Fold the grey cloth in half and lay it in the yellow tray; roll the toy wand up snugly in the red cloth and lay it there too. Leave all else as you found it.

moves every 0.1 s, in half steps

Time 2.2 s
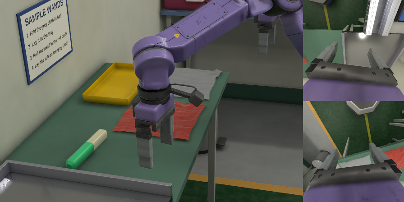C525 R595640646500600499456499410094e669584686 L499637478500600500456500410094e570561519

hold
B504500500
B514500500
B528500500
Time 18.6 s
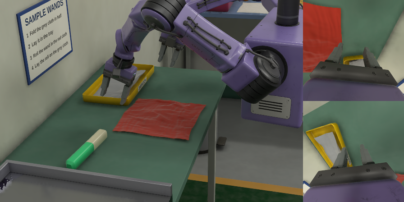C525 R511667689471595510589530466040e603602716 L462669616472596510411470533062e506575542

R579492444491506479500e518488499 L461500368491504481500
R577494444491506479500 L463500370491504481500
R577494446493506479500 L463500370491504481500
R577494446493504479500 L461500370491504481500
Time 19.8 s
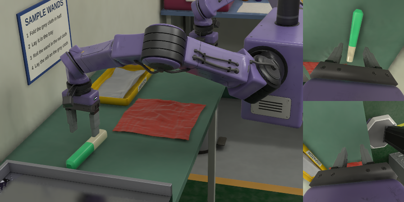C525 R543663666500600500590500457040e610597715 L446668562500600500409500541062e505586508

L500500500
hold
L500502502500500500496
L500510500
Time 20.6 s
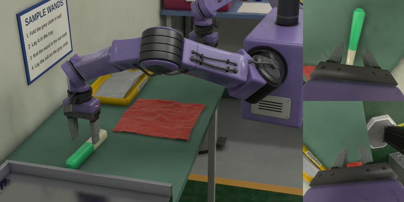C525 R543663666500600500590500457040e610596715 L447676562500600500409500540058e504588509

L500558500
L500544500
L500530500e492516499
hold
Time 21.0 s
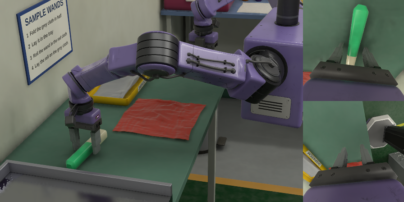C525 R543663666500600500590500457040e610596715 L447683562500600500409500540058e501591510

hold
L500500500
L500500500500500500468
hold
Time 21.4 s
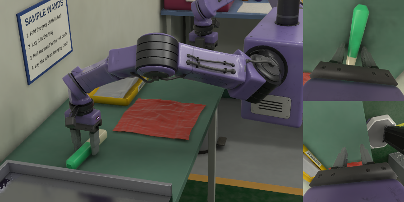C525 R543663666500600500590500457040e610596715 L447684562500600500409500540034e501592510

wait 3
L500500500500500500496
hold
hold
L505484503
L509468507
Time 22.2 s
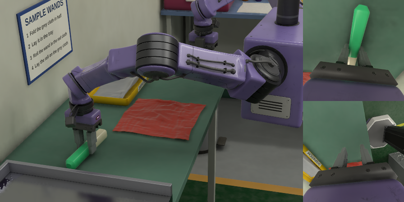C525 R543663666500600500590500457040e610596715 L447683562500600500408500540029e501592510

L523448519
L539438529
L557446546500498500500
L573462560
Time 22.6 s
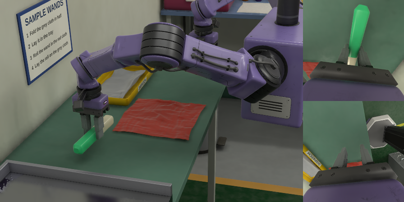C525 R543663666500600500590500457040e610596715 L454673568500600500408500540029e504586509

L585484573500496500500e510468525
L592494578e507470533
L597500581500496500500e504472540
L597500581
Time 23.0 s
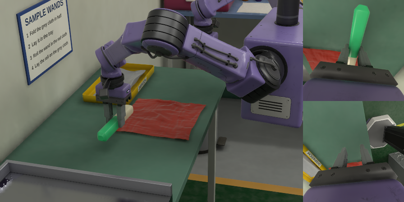C525 R543663666500600500590500457040e610596715 L470672581499600500407499538029e506580515

L599502581500496498500
L597502581
L597502581502496498500
L597500581
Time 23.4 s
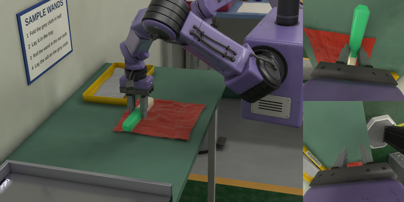C525 R543663666500600500590500457040e610596715 L485673594500600499407500536029e507574526

L596502579502496500500e512480571
L591508574
L578520565
L562532552
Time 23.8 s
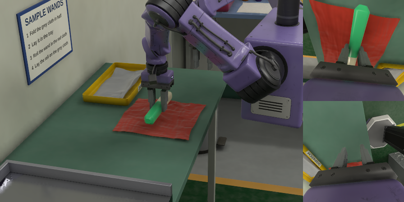C525 R543663666500600500590500457040e610596715 L502675608499600500406500534029e510571539

L542544536
R500500500 L525546521
L512538510
L505526503500498500513
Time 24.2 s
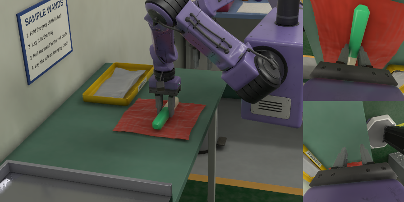C525 R543663666500600500590500457040e610597715 L507682612500600500406500535029e509572548

L500512502
hold
hold
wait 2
R498504484 L500488500
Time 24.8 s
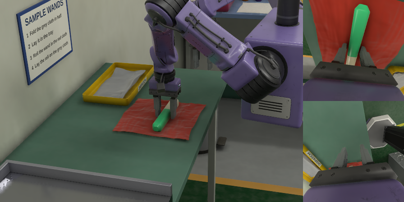C525 R543663666500600500590500457040e610597715 L507684612500600500406500534042e509573549

R497510466 L502476498
R493518438 L505458489502502500500
R490526415 L509450477502504500500e511478452
R485530397 L517452453500506500500e513476435
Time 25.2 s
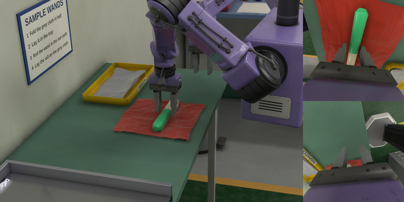C525 R542666658500600500590500457040e602593713 L507678610500600500406500535042e511570544

R486532391 L528464429500508500497
R488528403e409486457 L535478410500510500500
R491522424 L539488403500512498500
R495514454 L535494418498510498500
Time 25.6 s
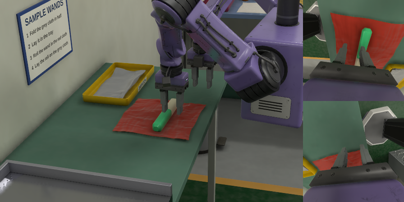C525 R540671641501600501590500457040e586590705 L513673597500600501408499540039e514566530

R497506478 L526496440498508500500
L514498468
L506500487
hold
